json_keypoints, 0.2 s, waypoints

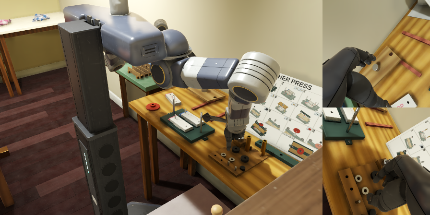R 318 -274 102, 0 1 -100, 77 64 1, 13, tips 15 27 124, 15 66 126, 7 44 74, -10 40 66, -22 39 59. L 480 220 238, 0 0 -100, -94 34 0, 96, tips 15 12 123, 21 -106 124, 4 -106 125, -13 -107 122, -28 -104 102. Base. Camera -395 -869 807, 48 72 -51, 82 -57 -3
{"right": {"points": [317.0, -274.3, 222.3, 304.8, -284.2, 102.2, 330.3, -263.1, 102.5], "thumb": [15.1, 26.9, 124.2], "index": [15.4, 66.1, 125.5], "middle": [6.7, 43.8, 74.5], "ring": [-9.9, 39.9, 65.7], "little": [-21.6, 39.3, 59.1]}, "left": {"points": [480.1, 219.5, 358.3, 425.3, 239.5, 238.5, 534.4, 200.1, 238.1], "thumb": [15.1, 12.0, 123.1], "index": [21.1, -105.7, 124.2], "middle": [4.0, -106.2, 125.3], "ring": [-12.5, -106.9, 121.5], "little": [-28.1, -104.4, 102.2]}, "base": [0.0, 0.0, 0.000]}

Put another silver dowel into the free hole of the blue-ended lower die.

{"right": {"points": [313.9, -279.5, 214.7, 301.8, -289.3, 94.6, 326.7, -268.7, 94.8], "thumb": [15.2, 27.0, 124.1], "index": [15.3, 65.5, 125.5], "middle": [6.6, 43.4, 74.1], "ring": [-9.9, 39.9, 65.8], "little": [-21.4, 39.3, 59.2]}, "left": {"points": [479.9, 219.8, 358.4, 425.1, 239.7, 238.5, 534.2, 200.3, 238.2]}}
